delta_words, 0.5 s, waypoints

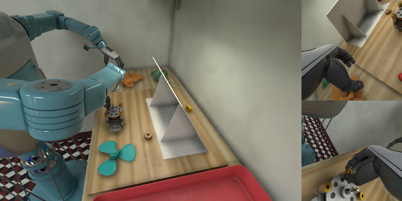R -207 435 547, 0 100 -1, -61 1 79, 9, tips 15 34 124, 24 57 125, 6 59 125. L -222 380 826, 0 100 0, -98 0 20, 53, tips 15 -13 124, 24 -80 125, 6 -81 125. Base. Camera 547, 0 60 80, 100 -1 0

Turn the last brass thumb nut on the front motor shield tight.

R right 1 cw 35 close 9t501512496i499495498m500492497 L away 1 tipaway 0 close 1t500500500i500500500m500501500 B500500500
